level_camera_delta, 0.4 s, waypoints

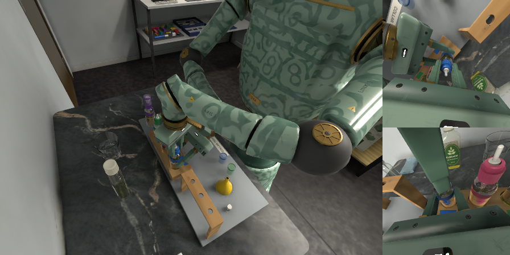R -21 537 345, -69 47 -55, -62 0 78, 36. L -22 479 344, 0 100 0, -60 0 -80, 26. Base. Camera 607, 4 74 67, 100 -6 0

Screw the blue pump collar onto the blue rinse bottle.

R500500500500499500492 L500501500500501500492 B500500500
